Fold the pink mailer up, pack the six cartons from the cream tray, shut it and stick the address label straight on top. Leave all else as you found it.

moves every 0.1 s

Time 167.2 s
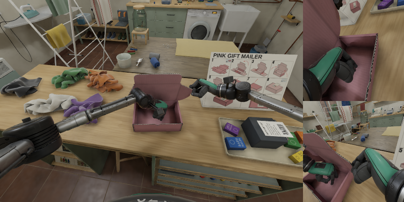C547 R544608363423564498484484597000t521544581i517551626m506544574r490541566l477539560e614558266 L511640349505599486425494434000t521456580i518457623m506456575r490460566l477461560e425576290 E500546

R485505480513500499500i501496499
R480502484516500499500i501494498 Li498491502
R476499491518500499500 Li498490503
R474497496519501500500i501496499e487536483
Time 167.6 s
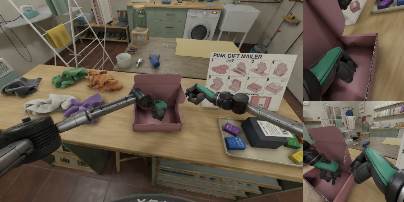C547 R538609358424564511484465592000t521544581i517549625m506544574r490541566l477539560e615564259 L510640349505599486425494434000t521457580i518457623m506456575r490460566l477461560e425576290 E500546

R473497502518502500500i501496499e481541486 Li498489503
R478498506515502500500i501497499e479536491 Li498489503
R494499507504501501500i500499500e492511500 Li498488503
R513500506493499501500e507487506
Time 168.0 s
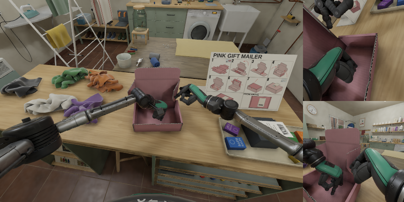C547 R530608359425561524486449585000t521544580i518544623m506544574r490541566l477539560e610576256 L511640349505599486425494434000t521457580i518456623m506456575r490460566l477461560e425576290 E500546

R527500506486499501500i499502501e514475509 Li498488503
R531500508483498501500e512475510 Li498487503
R533499511483499501500i499502501
R531500513484499500500i499502501 Li497486504
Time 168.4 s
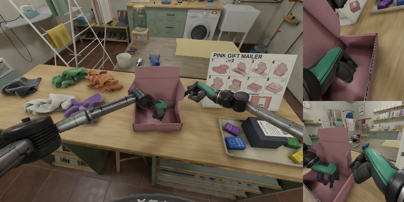C547 R541607361423563510485467593000t521544581i517546624m506544574r490541566l477539560e614566260 L511640349505599486425494434000t521457580i518456623m506456575r490460566l477461560e425576290 E500546

R521500510489499500500
Ri500501500 Li498487503
Li497486504
Li497485504
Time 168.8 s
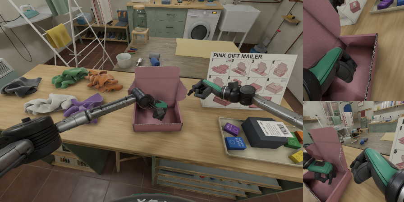C547 R547607363423564503484477596000t521544581i517547624m506544574r490541566l477539560e614564262 L511639349505599486425494434000t521456580i518455623m506456575r490460566l477461560e425576290 E500546

Ri500499500 Li497482505
Ri500498500 Li497484504
Ri500499500
R501502503i500501500 Li497484503
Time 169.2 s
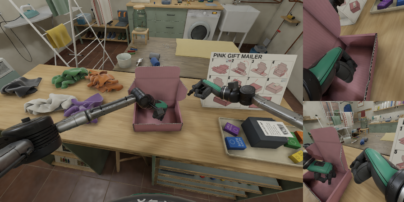C547 R547607363423564503484476596000t521544581i517547624m506544574r490541566l477539560e615564262 L511639349505599486425494434000t521456580i518455624m506456575r490460566l477461560e425576290 E500546

hold
R500502503
hold
Ri500502501 Li497483504
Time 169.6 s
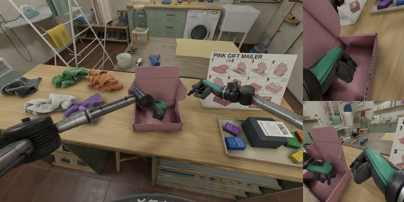C547 R547607364423564503484476596000t521544580i518546624m506544574r490541566l477539560e614564263 L511639349505599486425494434000t521456580i518455624m506456575r490460566l477461560e425576290 E500546

hold
R501500498500501497500 L498501500500499501500i497482504
R503498492500502492500 L498485499500497501500e492492503
R505495487500502487500 L498467498502493500500i497482504
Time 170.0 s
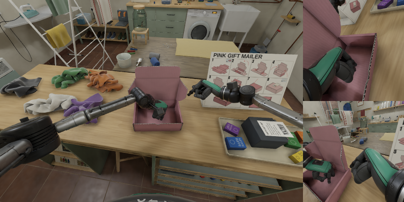C547 R547607362426567504484477596000t521544581i518548625m506544574r490541566l477539560e616561261 L510638348504599486426493433000t521456580i516445626m506456575r490460566l477461560e423575290 E500546

R506494484500503486500 L498450495504489500500i500499500
R506494482500503486500 L492447489506485501500i501508498
R506494482500503486500 L486447485506482501500
R506494484500503486500 L476455482506482500500i501505499
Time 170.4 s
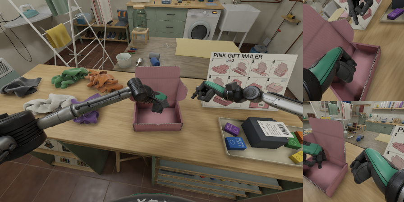C547 R550606355441580507484480597000t521544581i518548625m506544574r490541566l477539560e621549258 L507618345505600494440498420000t521456580i517450625m506456575r490460566l477461560e415570289 E500546

R507495486500503486500 L465462482506482500500i500502500
R508496486500503485500 L455471483505484501500
R509496486500503485500 L450476485504486501500e460486477
R509496487500503486500 L447482488504489501500e459483474
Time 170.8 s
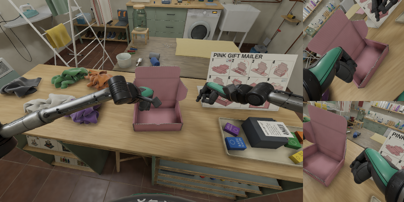C547 R554604350458590509485483597000t521544581i518548625m506544574r490541566l477539560e624544253 L492605339506600503459505409000t521456580i517453624m506456575r490460566l477461560e400567281 E500546

R510496487500503486500 L446485490503490501500e460481470
R511496487500503485500 L445488492502491501500e461479466
R512495488500503485500 L444489493502492501500
R512497488500503486500 L443491494502493501500
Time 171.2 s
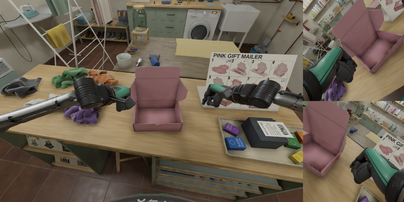C547 R559603345477597511486486598000t521544581i518548625m506544574r490541566l477539560e625542250 L470600336504600508471509405000t521456580i517453624m506456575r490460566l477461560e385559268 E500546

R513497489500503486500 L444492496502493500500
R513496489500503486500 L444492497502494500500
R514496489500503485500 L444492498502494501500
R515497489500503485500 L444492498501494501500
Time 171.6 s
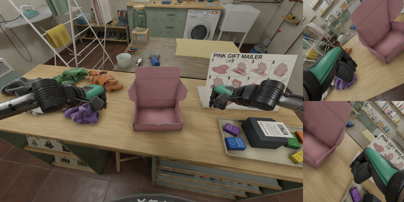C547 R565602340497599512488488599000t521544581i518548625m506544574r490541566l477539560e626540248 L447597334503599512480513403000t521456580i517453624m506456575r490460566l477461560e374546252 E500546

R516498490500503486500 L445493499501495500500
R512498492500502489500 L456494500501496500500
R507499496500501494500 L476497500
hold
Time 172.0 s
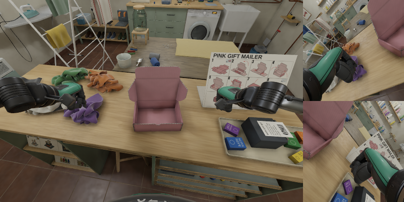C547 R571601337512599512489489599000t521544581i518548625m506544574r490541566l477539560e626539247 L430594334502599514485514402000t521456580i517453624m506456575r490460566l477461560e371535240 E500546

hold
hold
hold
hold
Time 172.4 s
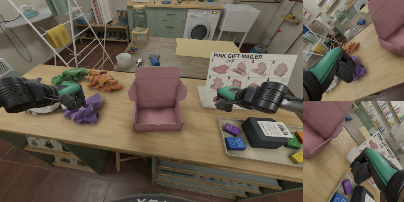C547 R571601337512599512489490599000t521544581i518548625m506544574r490541566l477539560e626539246 L430594334502599514485514402000t521456580i517453624m506456575r490460566l477461560e371535240 E500546

R499499499 L500499499
R499499498 L500499499
L500499499
hold
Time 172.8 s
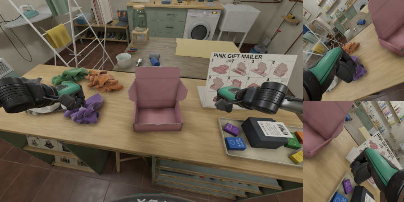C547 R571601337512599512489489599000t521544581i518548625m506544574r490541566l477539560e626539246 L430594334502599514485514402000t521456580i517453624m506456575r490460566l477461560e371534240 E500546

hold
hold
B494497500
B483491499
B472485499
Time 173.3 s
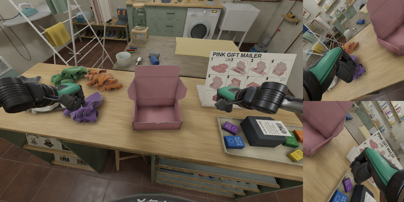C548 R571601336513599511489490599000t521544581i518548625m506544574r490541566l477539560e627539246 L431595333502599513485513402000t521456580i517453624m506456575r490460566l477461560e371534239 E500546

B468484499
L504496494 B471486499
B482491499
hold
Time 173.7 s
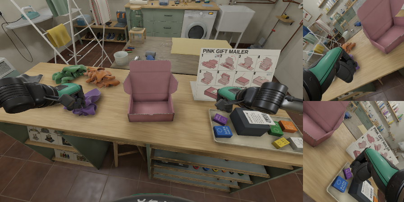C546 R570600338512598513489488599000t521544581i518548625m506544574r490541566l477539560e625539249 L430593335502599515485515402000t521456580i517453624m506456575r490460566l477461560e369535243 E500546

hold
hold
hold
hold
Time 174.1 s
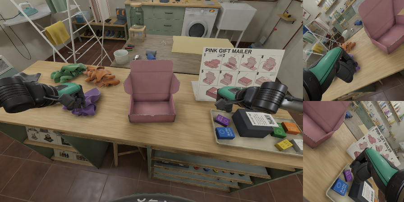C547 R571601336512599511489490599000t521544581i518548625m506544574r490541566l477539560e627539245 L431594334502599513485513402000t521456580i517453624m506456575r490460566l477461560e371534239 E500546

hold
hold
hold
hold
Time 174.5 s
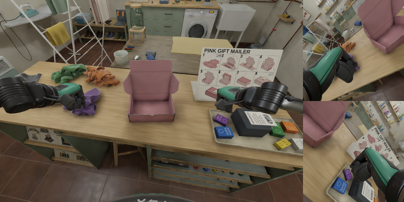C547 R571601337512599512489489599000t521544581i518548625m506544574r490541566l477539560e626539246 L430594334502599514485514402000t521456580i517453624m506456575r490460566l477461560e371534240 E500546

hold
Ri499501500
Rt500500509i499510502m500500505
Rt498490531i499524505m499503523
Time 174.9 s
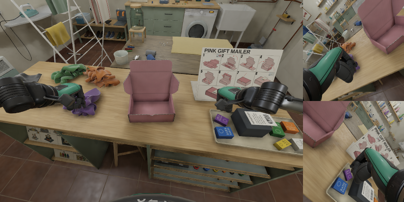C547 R571601337512599512489489599000t521544585i517551625m506543577r490541566l477539560e626539247 L430594334502599514485514402000t521456580i517453624m506456575r490460566l477461560e371534240 E500546

Rt495465543i501545503m499525544l501500500
Rt495447532i504546500m500557544
Rt497458514m501558526l501500500
Rt499475499i503518495m501533506
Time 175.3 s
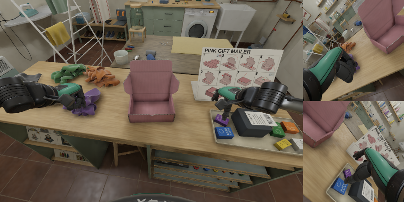C547 R571601337512599512489490599088t516495625i520598627m506598626r490541566l478539560e626539246 L430594334502599514485514402000t521456580i517453624m506456575r490460566l477461560e371534240 E500546

Rt499490498i504510497m501515499
hold
hold
Rm500501500 E491500
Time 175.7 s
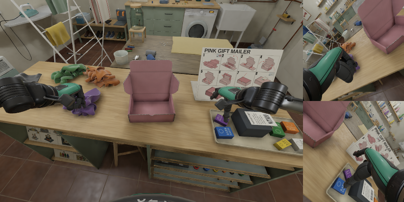C547 R571601337512599512489489599096t515488623i524603625m506607625r490541566l478539560e626539246 L430594334502599514485514402000t521456580i517453624m506456575r490460566l477461560e371534240 E500546

E469500
E442500
E426500
E431500
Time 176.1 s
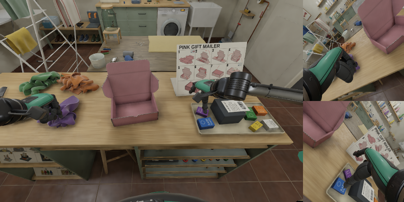C547 R547601349509599514469489594096t515488623i524604625m506606625r490541566l478539560e620539273 L410594317499599514506514401000t521456580i517453624m506456575r490460566l477461560e372534213 E488546

hold
hold
hold
hold
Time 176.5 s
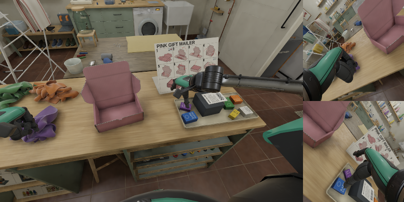C547 R533601354508599515458489590096t515488623i524604625m506606625r490541566l478539560e614539286 L401594306497599514518514403000t521456580i517453624m506456575r490460566l477461560e375534198 E481546

hold
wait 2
R509502498500501500500t500508502i500496501m500495500
R517505497500502499500t500513502i500490501m500490500
R522508495500503499500t500514501i500490500m500488500
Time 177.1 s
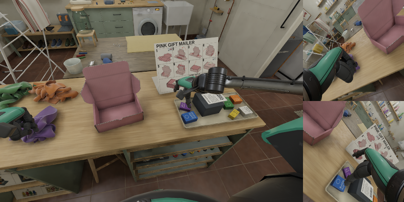C547 R537602353509598515459490591086t515496624i524596627m506599625r490541566l478539560e616538284 L401594306497599514518514403000t521456580i517453624m506456575r490460566l477461560e375534198 E481546

R521510495500503499500m500488500
R520512496500503499500i500493499m500488500
R519514497500503499500i500497500m500495500
R516517497500503499500t500501498i500496500m500495500
